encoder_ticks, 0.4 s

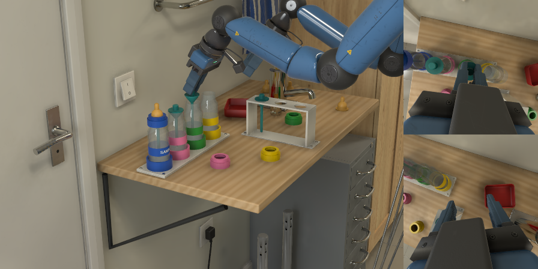R joints 10 3 119 11 -88 -17, 545 -250 175, 57 10 -82, 18 -98 0, 65. L joints -24 31 80 -2 -81 4, 666 -38 176, 47 -17 -87, -34 -94 0, 15. Torso joints 800. Base. Camera 260 1647 731, 20 -91 -37, -98 -21 -2
2158,2077,3403,2177,1045,1854,65,1773,2398,2960,2023,1124,2095,15,800,0,0,2048

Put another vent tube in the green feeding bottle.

2158,2077,3402,2177,1045,1854,65,1773,2389,2939,2023,1155,2096,29,800,0,0,2048
